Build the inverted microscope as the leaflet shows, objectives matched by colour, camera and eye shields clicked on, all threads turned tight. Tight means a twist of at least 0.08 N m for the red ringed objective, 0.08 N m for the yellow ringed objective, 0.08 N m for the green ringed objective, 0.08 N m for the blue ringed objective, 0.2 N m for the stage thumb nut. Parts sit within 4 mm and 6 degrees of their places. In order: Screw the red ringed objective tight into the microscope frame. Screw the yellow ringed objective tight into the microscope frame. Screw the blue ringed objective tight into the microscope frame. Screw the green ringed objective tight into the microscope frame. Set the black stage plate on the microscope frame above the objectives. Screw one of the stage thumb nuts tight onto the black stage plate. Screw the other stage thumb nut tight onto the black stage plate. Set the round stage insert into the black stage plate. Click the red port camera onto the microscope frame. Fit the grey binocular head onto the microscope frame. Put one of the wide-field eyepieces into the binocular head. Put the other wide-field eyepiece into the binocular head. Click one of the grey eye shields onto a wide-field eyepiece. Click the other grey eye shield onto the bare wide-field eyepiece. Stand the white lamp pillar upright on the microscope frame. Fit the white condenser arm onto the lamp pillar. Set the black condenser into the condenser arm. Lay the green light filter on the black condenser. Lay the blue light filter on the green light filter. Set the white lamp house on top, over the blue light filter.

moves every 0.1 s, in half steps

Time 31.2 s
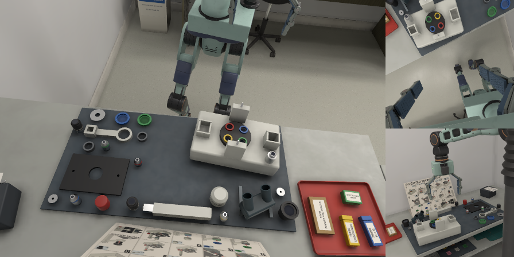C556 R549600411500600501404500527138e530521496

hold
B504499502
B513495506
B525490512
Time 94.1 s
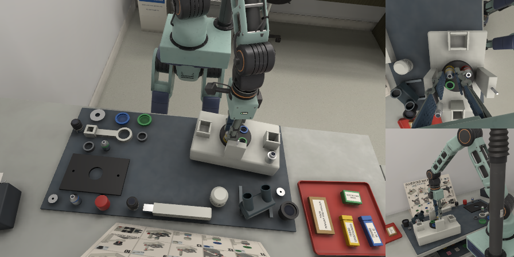C556 R535654357500600501495499600028e517529423

R500500500
hold
hold
R500478500500498500500
R494458500500496500500
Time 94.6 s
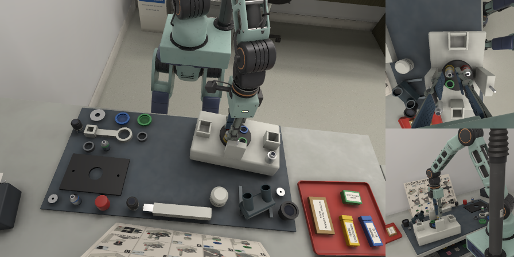C556 R535651357500600501494499600031e517528424

R468454504500484500500
R438464505500470500500
R410476501500454500500
R393488494500442500500
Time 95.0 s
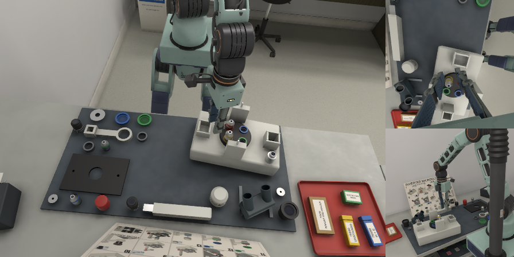C556 R520644358500600501467500594031e511525430

R391496488500434500500
R392500482500428502500
R400502478500426502500
R404504473500424502505
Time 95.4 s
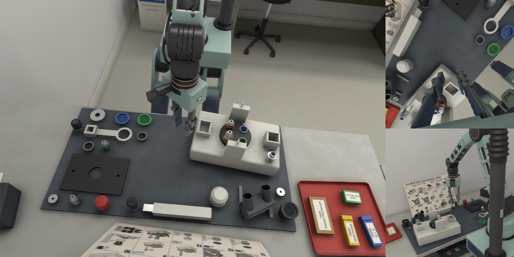C556 R499643355500600501428500569031e503526428

R409506471500426502500
R411506471500426502500
R417506468500426502500
R419506466498426502506
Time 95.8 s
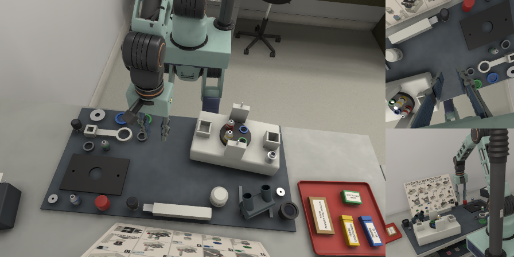C556 R480645348500600501402500520036e496529421

R419508462498426500500
R419508460500424500500
R423508458500426502500
R420510456498424502500
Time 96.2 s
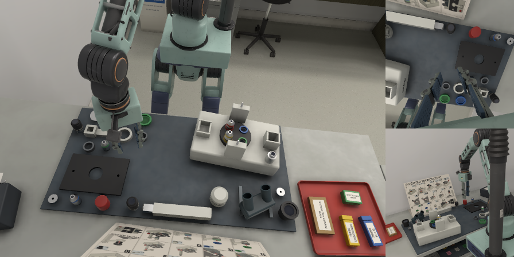C556 R460647338500600501409501458042e486535413

R418512452498424500500
R416512450498426500500
R418514446500428502500
R415516440500428502500
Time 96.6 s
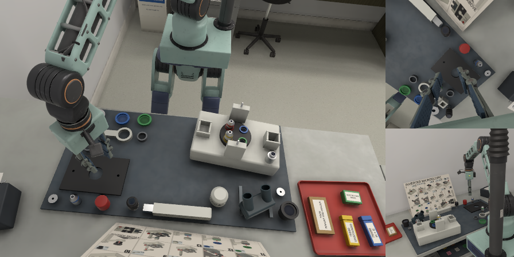C556 R442649327500600502447502415042e473546404

R415522434498432500500
R415524432498438500500
R425530438498448500500
R446534450498464502500
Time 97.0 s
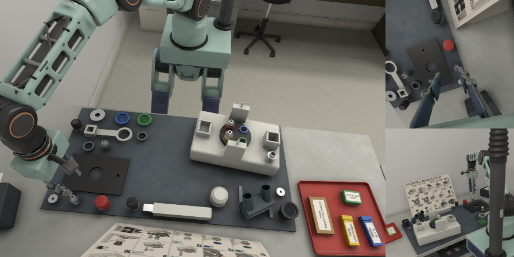C556 R426655315501600502483502401042e460568392

R470536470496480502500
R491532487496492502500
R498518496
hold
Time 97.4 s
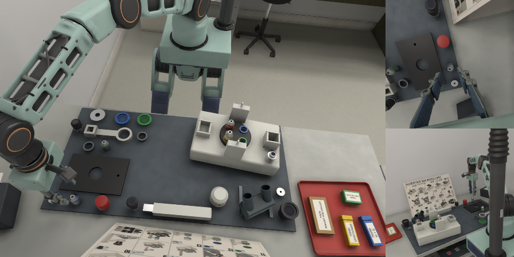C556 R422661311500600501493501400042e458577389

R500498500500500500500
hold
hold
R502518500
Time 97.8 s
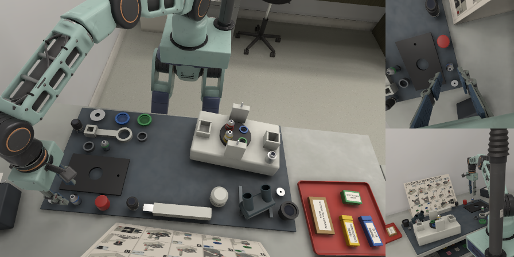C556 R422661311500600501493501400042e458577389

R502534500
R502544500
R502546498
R502540500
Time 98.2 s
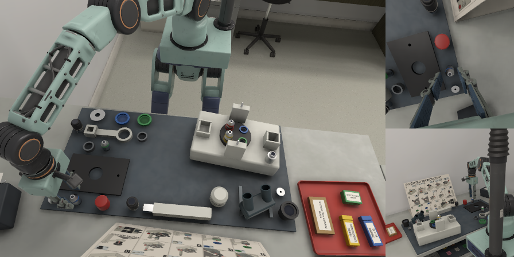C556 R423671310501600501493501400042e458580388

R500528500
R500514500
hold
R500500500
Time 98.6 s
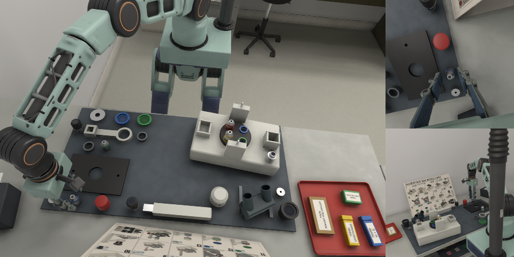C556 R423674310500600501493501400042e458581387

R500500500500500500477
hold
R500500500
hold
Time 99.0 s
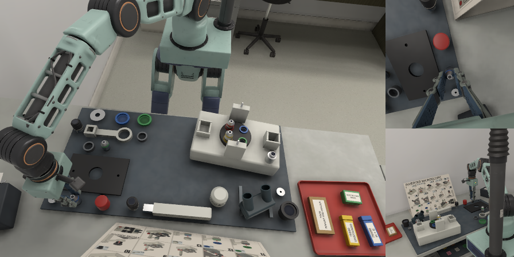C556 R423674311500600501493501400023e458581387

hold
hold
R500500500500500500495
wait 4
R502476502500498500500
R507452508500496500500
R528436524500492500500
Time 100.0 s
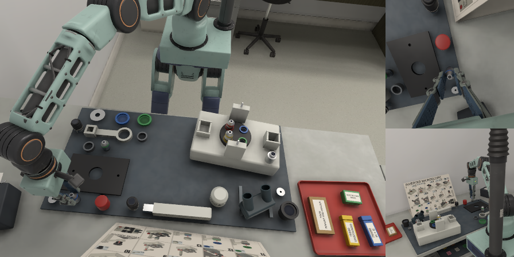C556 R423670311500600501494501400023e458577389

R551436542500488500500
R572438553500482500500
R583446556502478500500
R591454557502476500500
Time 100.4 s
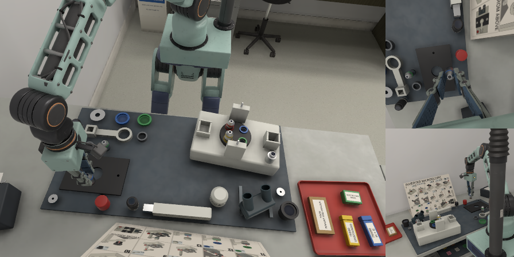C556 R437656322500600500507500400023e464555400

R595460555502474498500
R596462553502472498500
R598466549504472498500
R602468548502470498500
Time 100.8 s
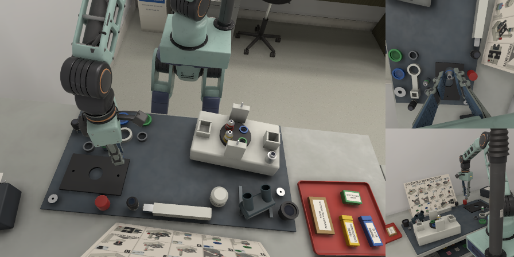C556 R456648332500600500525500403023e474540411

R604470548502468500500
R602474546502468500500
R604476542502468498500
R606478542502468498500
